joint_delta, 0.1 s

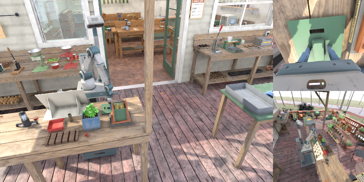R joints -30 33 7 132 -13 15 -42, 357 218 29, 0 0 -100, 100 1 0, 60. Torso joints 592. Base. Camera 1790 224 1034, -85 16 -51, 20 98 -3

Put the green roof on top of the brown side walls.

R510500508500502500494460 B500500500
